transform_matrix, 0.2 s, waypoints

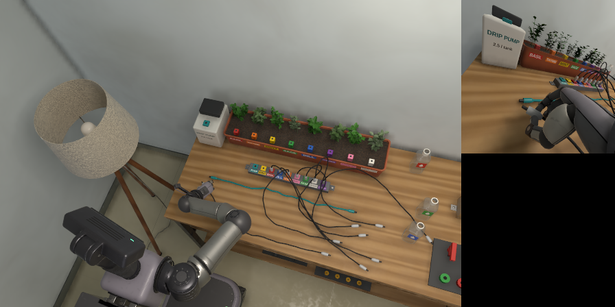R 506 16 841, 33 31 -89, 78 -63 6, 2, tips 15 28 90, 15 48 91, 6 37 60, -8 34 53. Base. Camera 11 -541 2460, 37 28 -89, 34 -93 -15
matrix: 0.541 0.775 0.326 0.506 0.713 -0.628 0.310 0.016 0.445 0.064 -0.893 0.841; gripper: 0.002; thumb: 0.015 0.028 0.090; index: 0.015 0.048 0.091; middle: 0.006 0.037 0.060; ring: -0.008 0.034 0.053
base: 0.000 0.000 0.000

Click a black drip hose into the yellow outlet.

matrix: 0.485 0.830 0.275 0.515 0.828 -0.537 0.163 0.003 0.283 0.149 -0.948 0.869; gripper: 0.000; thumb: 0.015 0.034 0.087; index: 0.016 0.042 0.088; middle: 0.006 0.037 0.057; ring: -0.008 0.034 0.051
